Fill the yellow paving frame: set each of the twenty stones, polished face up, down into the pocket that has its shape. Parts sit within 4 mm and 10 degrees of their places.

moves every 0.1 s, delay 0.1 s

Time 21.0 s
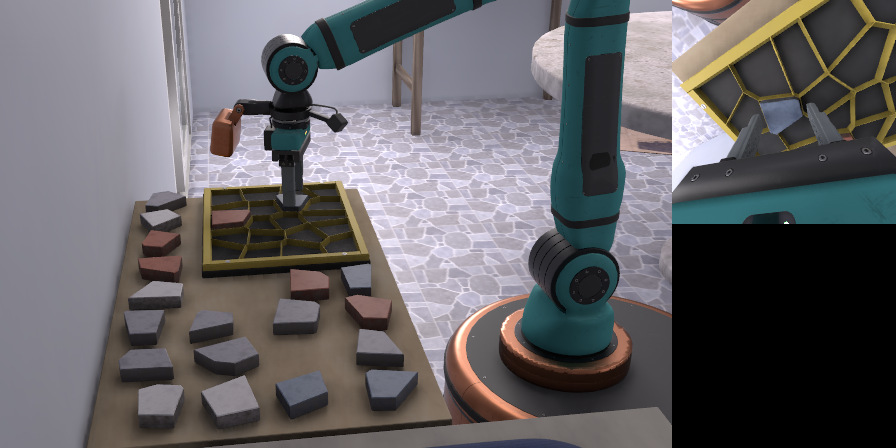C525 R480651600500600500486500401062

R496492454500509500506
R495495441500511500500
R494497432500513500500
R494499429499514500500
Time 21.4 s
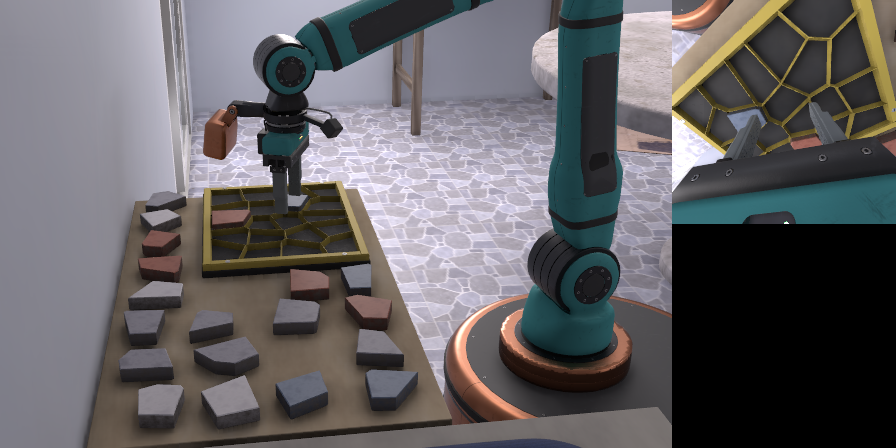C525 R478648582500600500474500403068

R494499427499514500500
R494499428499514500500
R494499427499514500500
R493499428499514500500
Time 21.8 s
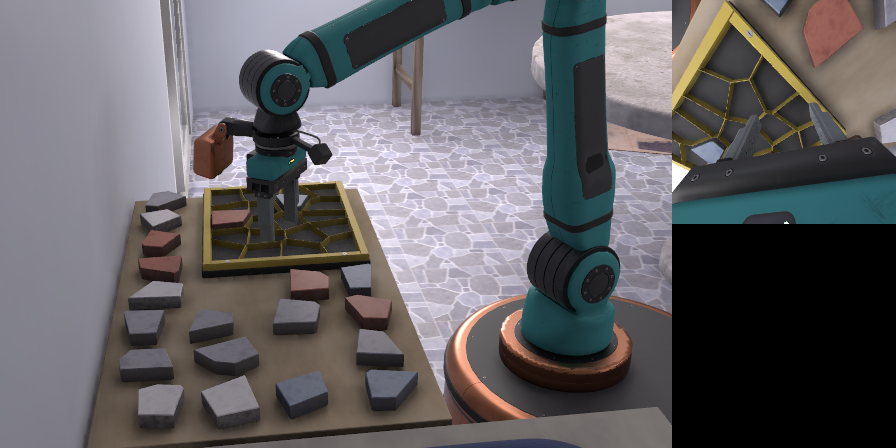C525 R476648555500600500457500410068

R493499428499514500500
R493499428499514500500
R494499428499514500500
R494498428499514500500
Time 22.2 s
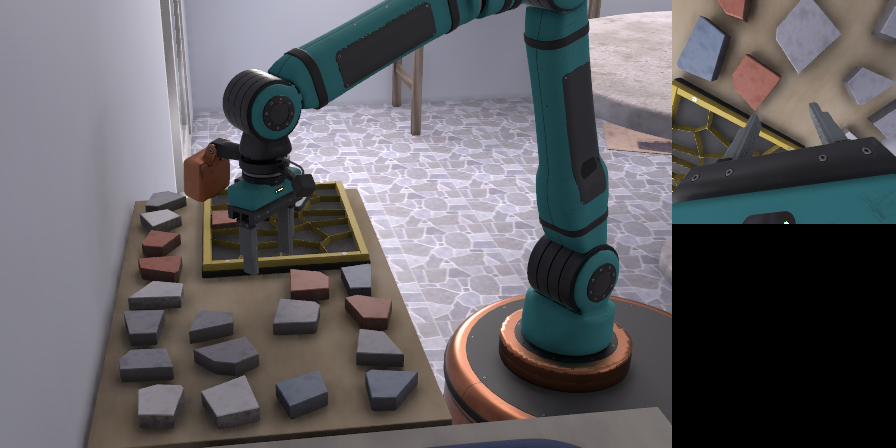C525 R474648532500600500443500418068

R494498428500514500500
R493499428500514500500
R493499428499514500500
R493499429499514500500
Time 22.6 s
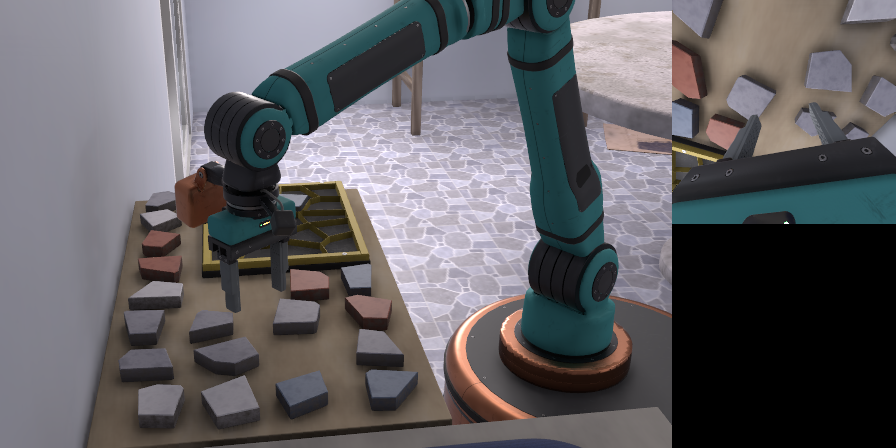C525 R471648501500600501427501431068

R494498429499514500500
R494499430499514500500
R495500434499513500500
R495502443499511500500
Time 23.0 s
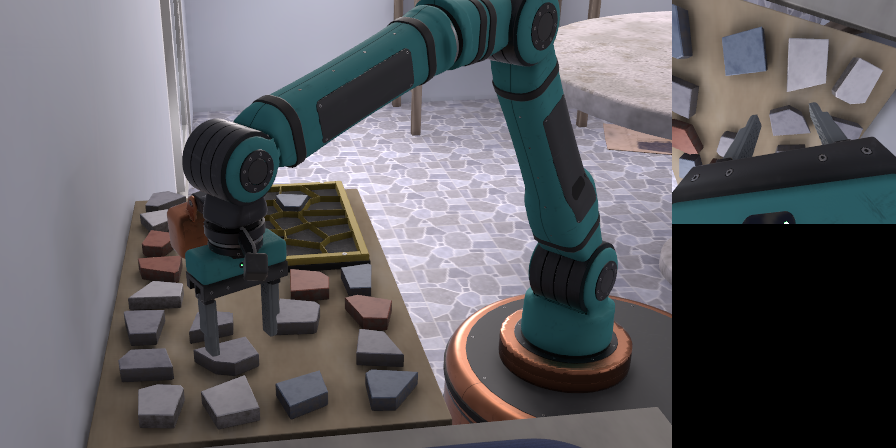C525 R469648474500600501416500446068

R496504458499508500500
R498506475499505500500
R500507489
R501508497
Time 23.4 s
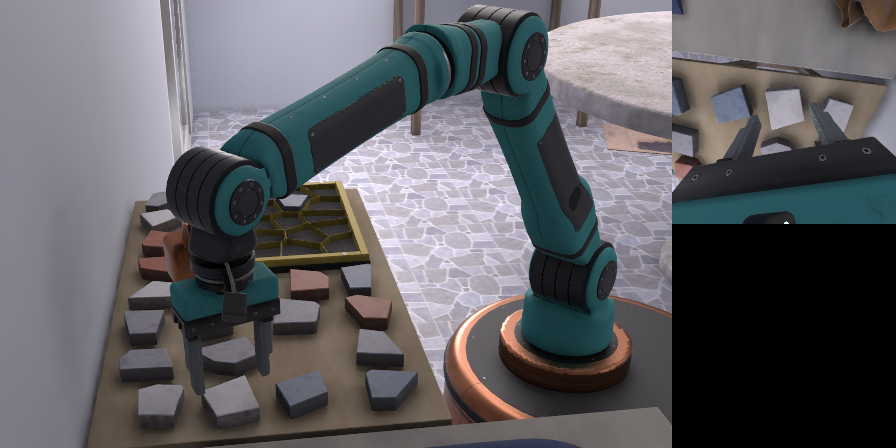C525 R468650459500600500411500454068

R501506499
hold
hold
hold
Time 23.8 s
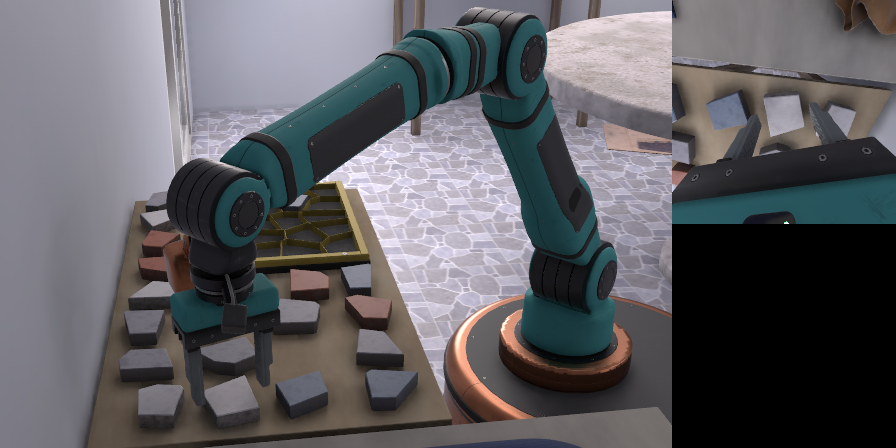C525 R468653458500600500411500454068

hold
hold
R501498502
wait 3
R501503501
R501508501
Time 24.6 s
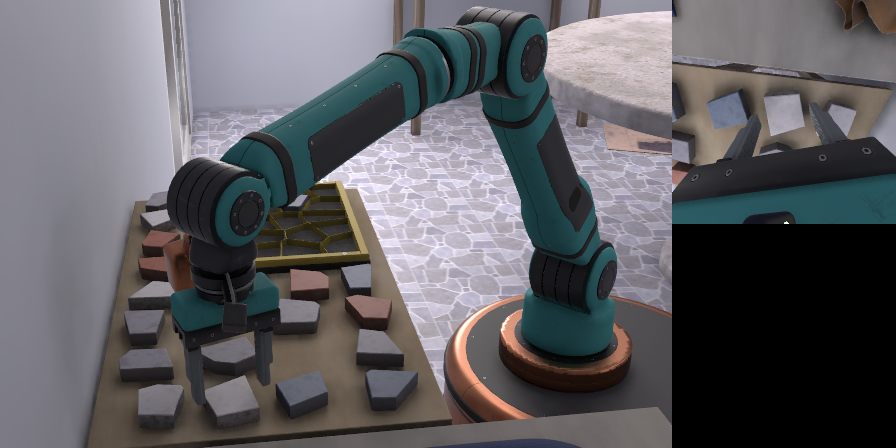C525 R468653459500600500411500454068

R501511501500501500500
R501510501
R501505501
R501502501
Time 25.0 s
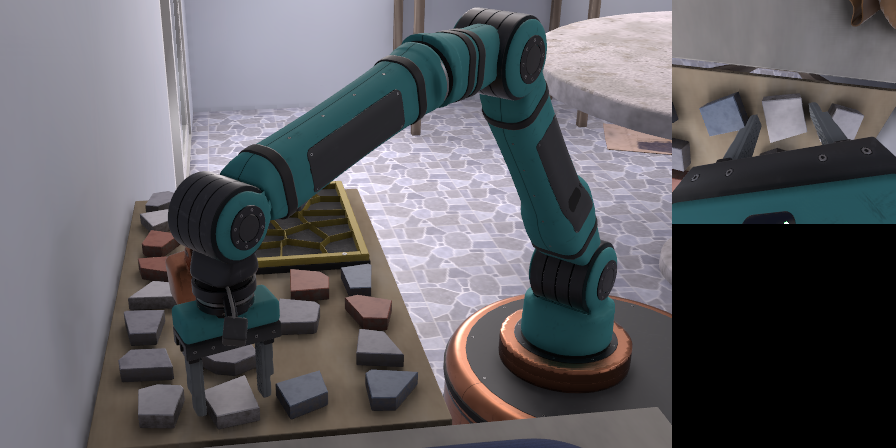C525 R468657459500600500411500455068

hold
R501499501500500500481
hold
hold
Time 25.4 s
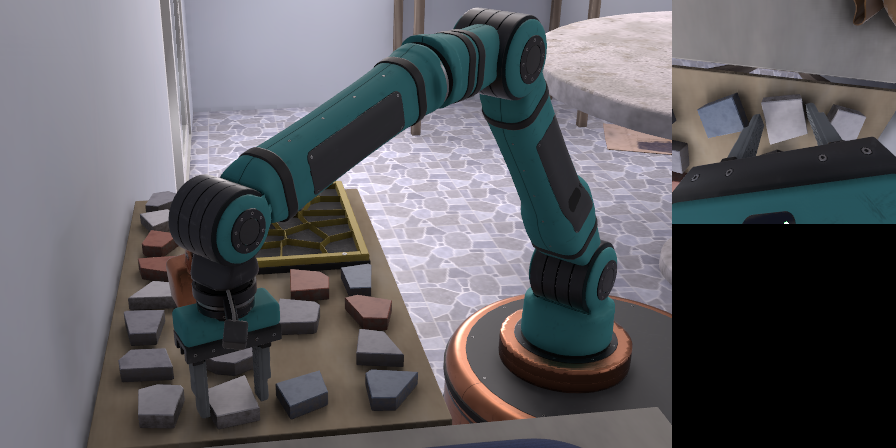C525 R468658459500600500411500455060

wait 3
R501489501
R500480501
R500471504500498500500
R500468509500495501500
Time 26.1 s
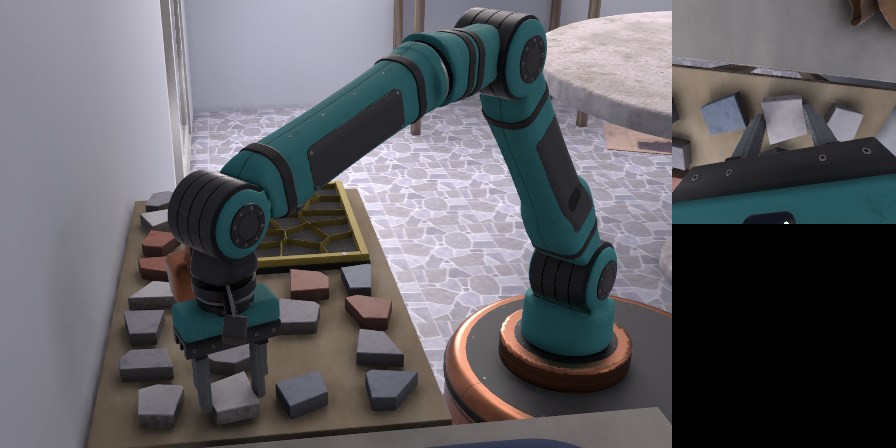C525 R468656459501600500411500455054

R499473523500488500500
R497480538500480500500
R494489555500472500500
R494493565500466500500
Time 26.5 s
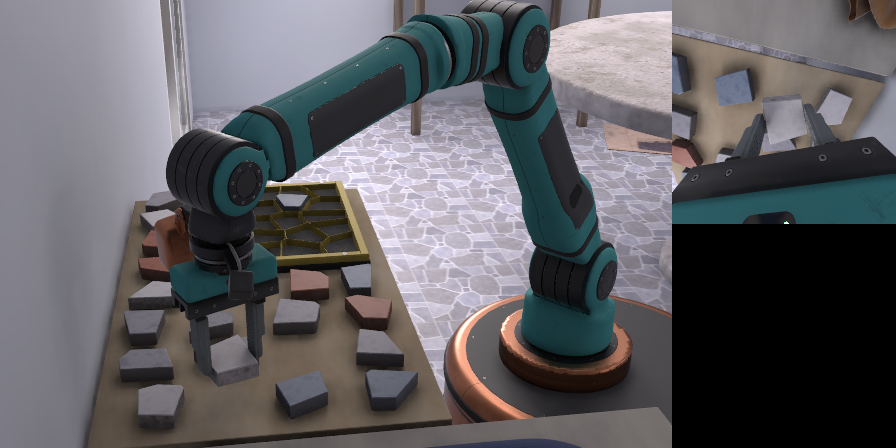C525 R467646466500600500418500443054

R494496571500463501500
R494497572500461501500
R493498573500461501500
R493498573500461500500
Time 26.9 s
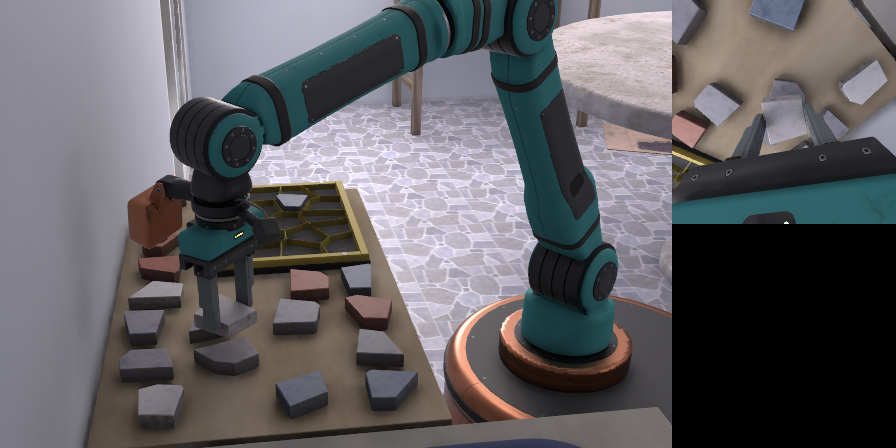C525 R464645491500600500452500412054

R493498573500461500500
R493498573500461500500
R493497573501461501500
R493498573501461501500
